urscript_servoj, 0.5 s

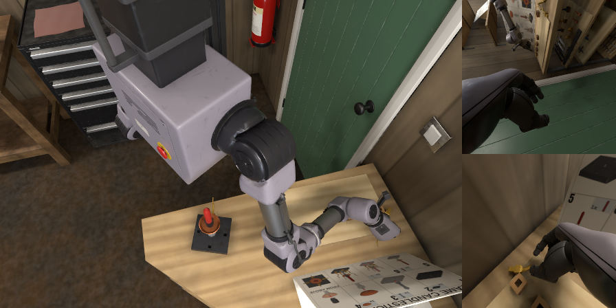R joints -9 23 80 -19 -47 132, 435 -531 57, 63 7 -77, -11 -98 -18, 9, tips 15 29 124, 22 64 126, 5 43 74, -11 40 66, -27 38 59. L joints -19 11 123 60 -58 -122, 416 173 170, 83 -14 -54, 16 99 -1, 33, tips 15 -23 124, 23 -70 125, 5 -70 125, -11 -40 66, -27 -38 59. Torso joints 644. Base. Camera -207 -407 1100, 34 39 -85, 73 -68 -1
servoj([-0.1606, 0.4082, 1.3993, -0.3251, -0.8265, 2.2956]) # right
rq_move(230) # right
set_thumb([0.015, 0.029, 0.124]) # right
set_index([0.022, 0.064, 0.126]) # right
set_middle([0.005, 0.043, 0.074]) # right
set_ring([-0.011, 0.040, 0.066]) # right
set_little([-0.027, 0.038, 0.059]) # right
servoj([-0.3371, 0.1988, 2.1554, 1.0423, -1.0117, -2.1284]) # left
rq_move(168) # left
set_thumb([0.015, -0.023, 0.124]) # left
set_index([0.023, -0.070, 0.125]) # left
set_middle([0.005, -0.070, 0.125]) # left
set_ring([-0.011, -0.040, 0.066]) # left
set_little([-0.027, -0.038, 0.059]) # left
set_torso([0.644])
set_base([0.000, 0.000, 0.0000])

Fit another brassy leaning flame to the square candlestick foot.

servoj([-0.0668, 0.3574, 1.1911, -0.4061, -0.7067, 2.3170]) # right
set_thumb([0.015, 0.029, 0.125]) # right
set_middle([0.005, 0.043, 0.073]) # right
set_ring([-0.012, 0.040, 0.066]) # right
rq_move(167) # left
set_thumb([0.015, -0.022, 0.124]) # left
set_index([0.023, -0.071, 0.125]) # left
set_middle([0.005, -0.071, 0.125]) # left
set_base([0.000, 0.000, 0.0002])
